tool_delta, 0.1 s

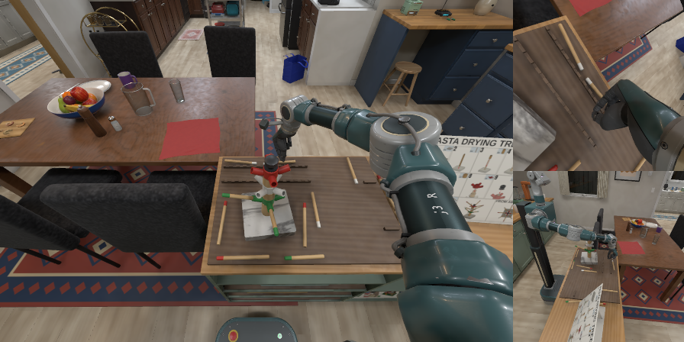R 100 561 533, 16 90 -40, -33 44 84, 0, tips 16 41 123, 17 53 124, 6 44 73, -10 40 65, -21 39 59. Base. Head 0 50. Camera 665, 0 77 64, 100 0 0

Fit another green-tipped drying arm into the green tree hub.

R481511501485502509500t499496502i499504502m500500501r500500501l501500500 B500500500 E499500
